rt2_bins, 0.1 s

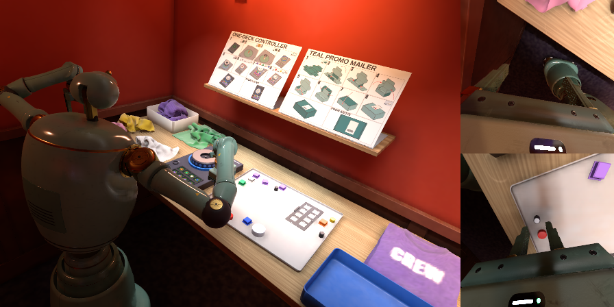R 311 -443 98, 0 0 -100, 95 -31 0, 34. L 367 401 198, 0 0 -100, 0 -100 0, 110. Base. Camera -576 -825 826, 81 33 -49, 43 -90 11

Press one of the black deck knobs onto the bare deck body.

0 128 128 128 128 128 128 176 128 128 128 128 128 128 0 128 130 128
